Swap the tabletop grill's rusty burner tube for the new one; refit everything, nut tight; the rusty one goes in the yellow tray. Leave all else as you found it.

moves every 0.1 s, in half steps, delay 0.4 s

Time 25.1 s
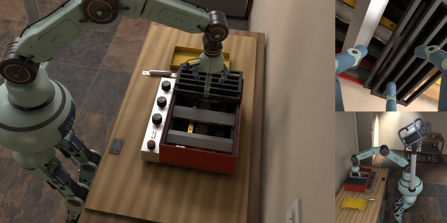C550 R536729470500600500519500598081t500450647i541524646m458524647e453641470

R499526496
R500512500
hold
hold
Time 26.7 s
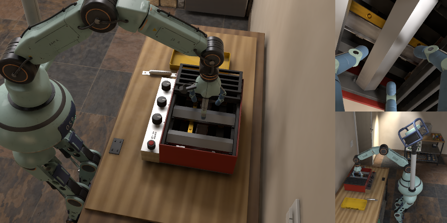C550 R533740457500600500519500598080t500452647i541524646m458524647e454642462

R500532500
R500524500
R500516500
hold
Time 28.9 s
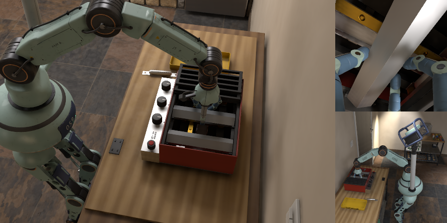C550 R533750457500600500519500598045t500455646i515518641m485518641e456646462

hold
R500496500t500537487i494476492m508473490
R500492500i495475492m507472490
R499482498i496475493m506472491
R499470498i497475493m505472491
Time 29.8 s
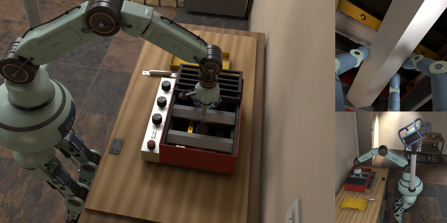C550 R533747457500600500519500598046t500454647i517517643m484517643e456645462

R469462508499522503500
R446482516499540503500
R415494527499558503500
R393496534499574503500
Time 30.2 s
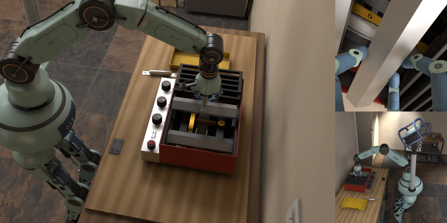C550 R532734457500600501521499598046t500452646i517515643m484515643e451639462

R383498536499582503500
R377500538499588503500
R377506538498588504500
R377518538498588504500
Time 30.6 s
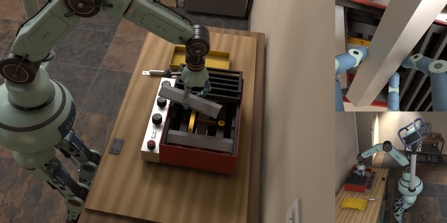C550 R515731462499600500559500581046t500452646i518515643m484515643e440627465

R385540537498582504500
R395562533499576506500
R423578524501556504500i500476493m502474492
R448588515499538503500
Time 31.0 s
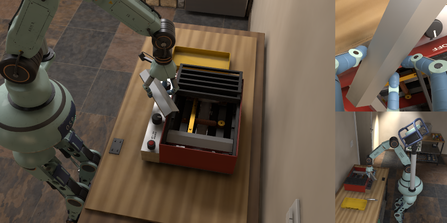C550 R492732469498600500593502536046t500452646i518515643m484515643e427617467

R476590506499520503500
R492588503
R498576501
R500560500
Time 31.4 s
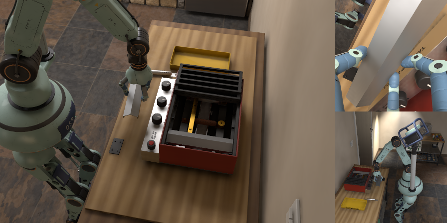C550 R472747476496600501599504487046t500452646i518515643m484515643e422614469

R500542500
R500528500
R500516500
R499510498
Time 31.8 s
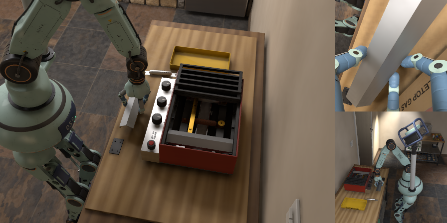C550 R470767476495600501598505481046t500452646i518515643m484515643e437625471

hold
Rt500541486i500477495m501474493
hold
hold
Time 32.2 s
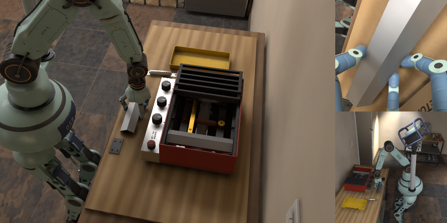C550 R470771476495600501598505481046t500452646i518514642m485515643e441627471

Rt500535490i505481498m496479497
R500506500t500524495i503491500m497489499
Rt500508499i501497500m499497500
Rt500499500i501500500m499500500
Rt500497500i503501500m497501500
Rt500496500i505502501m495502501
R500504500t500488500i526513504m472513504
Rt500487500i533515504m465516504
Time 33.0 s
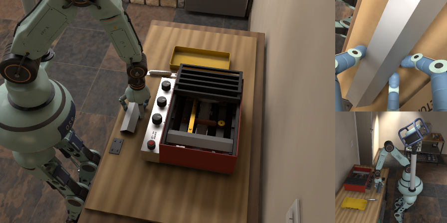C550 R470771476495600501598505481047t500450646i518515642m485515642e441627471

Rt500492500i537517503m461517503
Rt500502500i534515501m464515500
Rt500508500i530513499m469512498
Rt500511500i525511499m475509498
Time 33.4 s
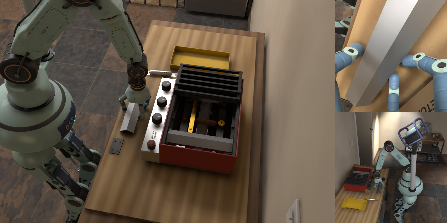C550 R470771476495600501598505481062t500441646i524517642m478518643e441628471

R503502501m486504498
R501490502i516508500m508496502
R501466502i500500501m518492503
R500442500i485493502m519493503
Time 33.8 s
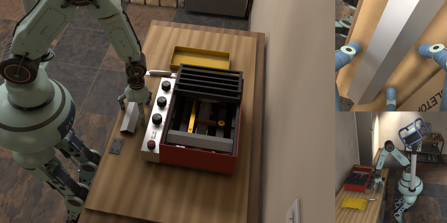C550 R469770476496600501598504481104t500442646i548527644m442532644e440627471

R500426500i482491502
R503420498500502500500i486493501m506498501
R514414488500510500500
R527416475498520501500t500496500i495498500m504497500
